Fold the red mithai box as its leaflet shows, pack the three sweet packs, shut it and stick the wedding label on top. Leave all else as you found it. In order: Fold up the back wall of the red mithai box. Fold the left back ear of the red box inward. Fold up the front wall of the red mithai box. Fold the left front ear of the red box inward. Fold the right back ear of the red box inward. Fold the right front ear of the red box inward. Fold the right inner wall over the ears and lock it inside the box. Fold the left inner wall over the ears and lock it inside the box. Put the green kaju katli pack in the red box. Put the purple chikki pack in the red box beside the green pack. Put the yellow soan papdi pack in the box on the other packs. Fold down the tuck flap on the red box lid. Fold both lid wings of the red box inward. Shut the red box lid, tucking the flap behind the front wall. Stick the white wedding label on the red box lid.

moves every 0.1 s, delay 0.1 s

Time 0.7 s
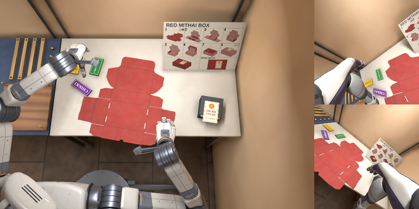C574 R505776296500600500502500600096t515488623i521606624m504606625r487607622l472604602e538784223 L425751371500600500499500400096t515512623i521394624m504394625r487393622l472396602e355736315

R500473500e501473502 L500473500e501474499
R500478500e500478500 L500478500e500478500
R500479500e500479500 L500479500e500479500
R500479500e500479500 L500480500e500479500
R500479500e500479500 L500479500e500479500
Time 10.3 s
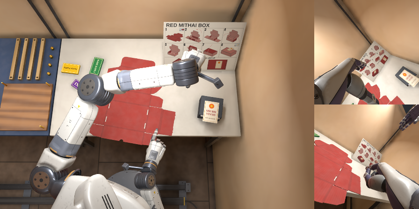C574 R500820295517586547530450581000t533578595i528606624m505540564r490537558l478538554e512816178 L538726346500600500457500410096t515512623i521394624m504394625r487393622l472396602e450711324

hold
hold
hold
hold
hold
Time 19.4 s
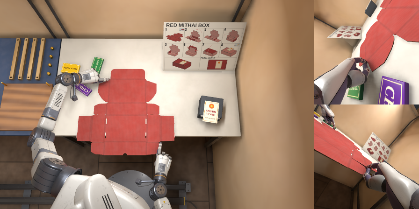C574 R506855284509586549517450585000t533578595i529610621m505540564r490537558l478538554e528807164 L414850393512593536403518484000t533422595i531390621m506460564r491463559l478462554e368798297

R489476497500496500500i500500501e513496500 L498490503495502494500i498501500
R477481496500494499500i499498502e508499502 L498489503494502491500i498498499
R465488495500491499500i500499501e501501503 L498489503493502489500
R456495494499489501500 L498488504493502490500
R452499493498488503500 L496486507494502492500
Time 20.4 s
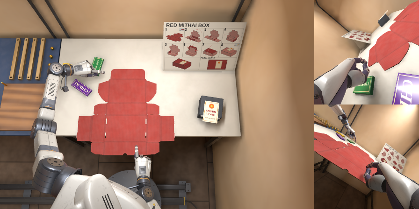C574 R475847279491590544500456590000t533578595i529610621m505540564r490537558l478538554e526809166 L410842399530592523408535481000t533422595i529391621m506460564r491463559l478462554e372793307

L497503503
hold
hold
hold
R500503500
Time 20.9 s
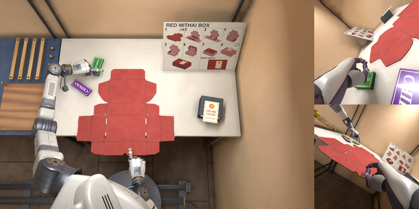C574 R469849277485590540498459591000t533578595i529610621m505540564r490537558l478538554e525810168 L408843401529592525409535477000t533422595i529391621m506460564r491463559l478462554e372793307

R501506500e504501503
R501510500500499499500e504501503
R502512500
R502514500500499499500
R502515499500499499500
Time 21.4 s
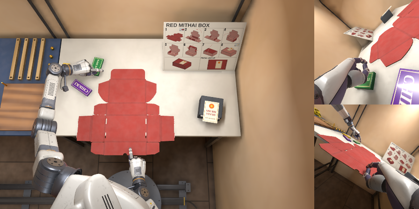C574 R469852277486591540497459591000t533578595i529610621m505540564r490537558l478538554e526810168 L408843401529592525409535477000t533422595i529391621m506460564r491463559l478462554e372793307

R502514499
R502514499500499499500
R502512500500499499500
R502510500i499498501
Ri499497501
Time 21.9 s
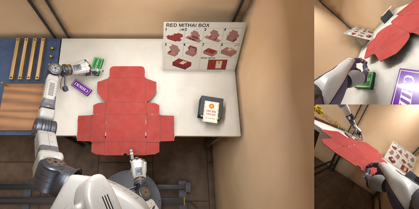C574 R470858277486591540495459591000t533578595i530612621m505540564r490537558l478538554e525810168 L408843401529592525409535477000t533422595i529391621m506460564r491463559l478462554e372793307

hold
Ri499497501
hold
hold
L504502497503500498500
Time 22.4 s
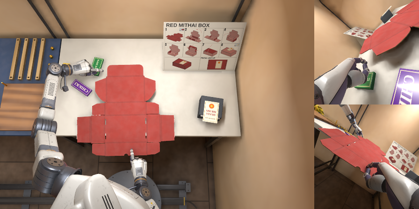C574 R470860277487591540495459591000t533578595i529610621m505540564r490537558l478538554e525810168 L408843401529592525409535477000t533422595i529391621m506460564r491463559l478462554e372793307

L508505494507499495500
L514508491510499491500
L518508491512498489500
Ri499497501 L523507494510498490500e510517484
L525505497507499492500
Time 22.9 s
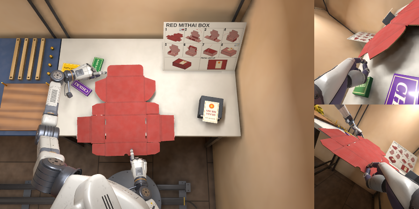C574 R470859277487591540495459591000t533578595i529610621m505540564r490537558l478538554e525810168 L414846398539584537414548481000t533422595i529391621m506460564r491463559l478462554e374799301

R501495501500499499500 L524501501504500493500
R502489502500498498500i500498501 L522500501503500494500
R503482505501497497500 L514496501501500495500
R502479510502496497500i501502500 L507494501500501496500
R499481525502494497500 L501495500500501497500
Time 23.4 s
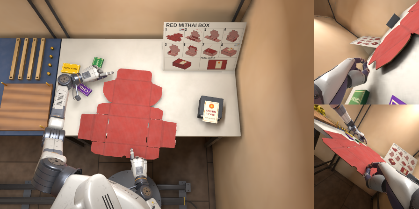C574 R471855278488591541491458590000t533578595i528608622m505540564r490537558l478538554e528810169 L424846398547578542420557483000t533422595i529391621m506460564r491463559l478462554e379803298

R496485540501492496500
R494489552500491495500e517516566 L500501500
R492492555499491495500e514512571
R489496554498491496500e509508571
R487501548496492497500e504503565
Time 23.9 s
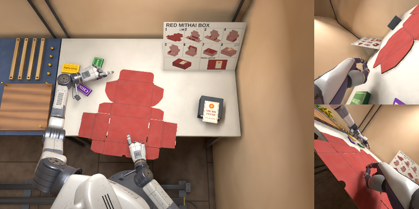C574 R469849299489591540476459588000t533578595i529610622m505540564r490537558l478538554e535816192 L424845398549577542421559484000t533422595i529391621m506460564r491463559l478462554e380803299

R490508533496494497500
R494513519496497498500
R497517508497499499500
R498516504497500500500
R499514503i500501499
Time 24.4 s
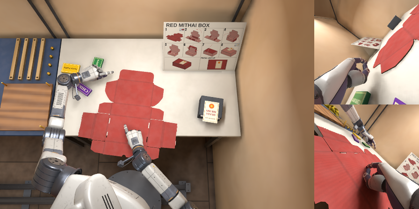C574 R465854311490594534469465588000t533578595i529611621m505540564r490537558l478538554e535816212 L424845398549577542421559484000t533422595i529391621m506460564r491463559l478462554e380803299

R501514502498500499500i500499500
R501513501i500497501
R501512501497500498500i500495502
Rt499498503i500494502
Rt499497504i500493503
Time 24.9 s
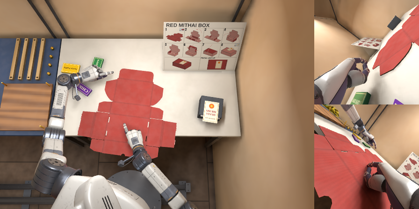C574 R465855311488593534469464588000t533580592i529616619m505540564r490537558l478538554e534817213 L424844398549577542421559484000t533422595i529391621m506460564r491463559l478462554e380803299

hold
Rt500496505i501493503
Ri501491503
Rt500495506i501490504 L499503503
hold
Rt499495506
Rt499494506i500489504
Ri500488504
Rt499494506i500488504
R503510498496501497500i501488504 L499500501500501499500
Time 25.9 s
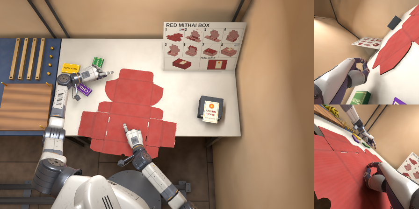C574 R464854312488593534469464588000t533578594i529613620m505540564r490537558l478538554e534817213 L424845398549577542421559484000t533422595i529391621m506460564r491463559l478462554e380803299

R505505496496502497500i501488504 L498497498500502497500
R508498492497503497500t499495506i500487505 L496492495500503494500
R510488487497504497500 L495487490500504491500
R510483480499505499500i498487504 L493483486500506489500
R507483470500507501500t501503497 L492481484500507487500
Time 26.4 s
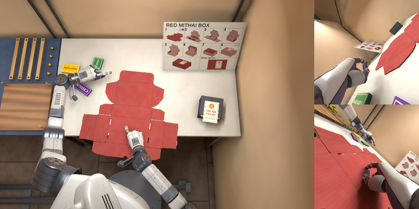C574 R467852309491594532472467590000t532574599i529603624m505540564r490537558l478538554e535817211 L423841395557572539426566487000t533422595i529391621m506460564r491463559l478462554e379803299

R503489461501508503500t501504495i500505499e497499457 L491480484500507487500
R500495452502508504500i500510497 L491481484500507486500
R498500449503508505500i500510497 L492482485500507487500
R497506447503509506500t500501499 L492483485500507487500
R497509454503509506500 L493484487500506489500
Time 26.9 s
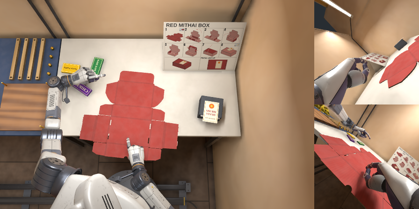C574 R468848288490593536486463592000t533577595i529609622m505540564r490537558l478538554e533816189 L420831388575557532441580495000t533422595i529390621m506460564r491463559l478462554e377803298

R496510462502507505500e485487453 L494488490500505491500
R497508475502505502500e490490470 L497493494500503494500
R499504488e495495486 L499497498
R500502497500501500500
R500500501
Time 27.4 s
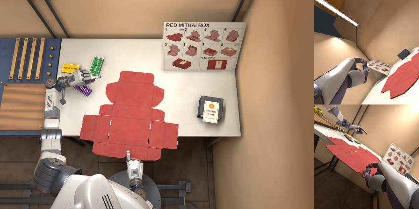C574 R466851275488591540496459591000t533578594i529610622m505540564r490537558l478538554e526810169 L418826384583548527450587498000t533422595i529390621m506460564r491463559l478462554e377803298

hold
hold
R500500500
L500500499
L501499498
hold
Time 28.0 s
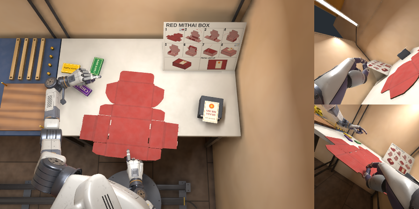C574 R466851275488591540496460591000t533578594i529610622m505540564r490537558l478538554e526810169 L418826384583549527450587498000t533422595i529390621m506460564r491463559l478462554e377803297

hold
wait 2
Lt500506507i498500501
Lt497527524i494501502m500499503r500499501
Lt491555531i489503502m500498506r500499503l500500501
Lt485577522i490504502m501499507r500498505l501499504
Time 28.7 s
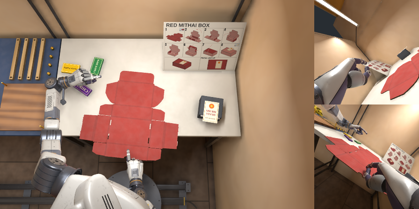C574 R466851275488591540496460591000t533578594i529610622m505540564r490537558l478538554e526810169 L418826383583549527450587498006t530446617i523391623m506459567r491462560l478462554e377803297

Lt487561508i493503501m501499506r499498506l501499505
Lt490540497i496502501m500498505
Lt495517496r500499502
Ll500499501
Lt499495500i500504501
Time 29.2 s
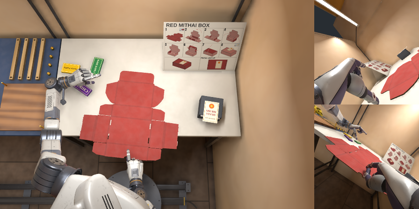C574 R466851275488591540496460591000t533578594i529610622m505540564r490537558l478538554e526810169 L418826383583549527450587498069t516510624i515396624m506457574r490460566l479462559e377803297

L500501500t500488501i500512501
L500501499t500486501i500512501
L501502498t500488500i500508499
L502503497t500489500i500508499
L503504497t500490500i500510500
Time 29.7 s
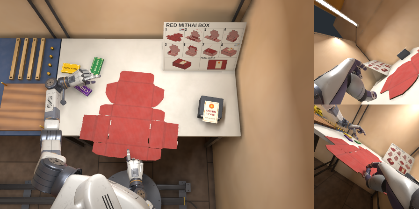C574 R466851275488591540496460591000t533578594i529610622m505540564r490537558l478538554e526810169 L418827383583549527450587498047t515495625i515410625m506456574r490460566l479461560e377803297

L504504496t500490499i500510500m500500499r500500499l500500499
L504504496500499500500t500498500i500503500m501500500r499500500
L504504496t500491499i500511499m500500499r500500499
R501502499 L503505496t500501500i499500500m500500501r500500501
R502505499 L503504496i500499500l500500501
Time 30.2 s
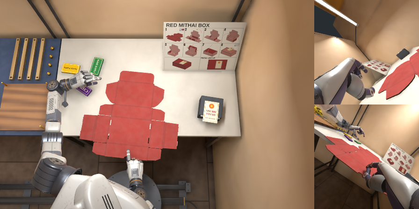C574 R466851275488591540496459591000t533578594i529610622m505540564r490537558l478538554e526810169 L420829381583549528450587498028t515483624i515424625m506456574r490460565l478461559e378805295

R504508497 L503505496
R505510497500499500500 L504504496500499500500i500498500
R505511495 L504505496
R505512495 L503504496
R504512495500499501500 L503504496
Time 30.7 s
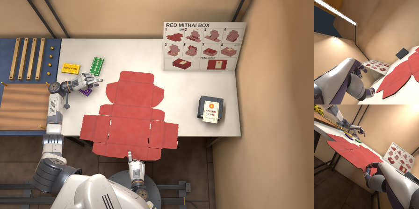C574 R468855273488591540495459591000t533578594i529611621m505540564r490537558l478538554e528810168 L421831379583549529450587497033t515486624i515420625m506456575r490460566l478461560e378807292

R505512496 L503504497
R504510497500499500500 L503503498
R503507497i499498501 L501502498
R502504499
Ri499497501 L500500499
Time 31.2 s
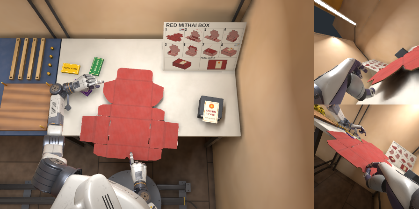C574 R470860272487591540494459591000t533578594i529611621m505540564r490537558l478538554e528808166 L423832378583549529450587497033t515486624i515420625m506456575r490460566l478461560e379807291

Ri500498500
R500500500i500498500
hold
L502502499500499500500
Ri500498501 L505504495500498500500
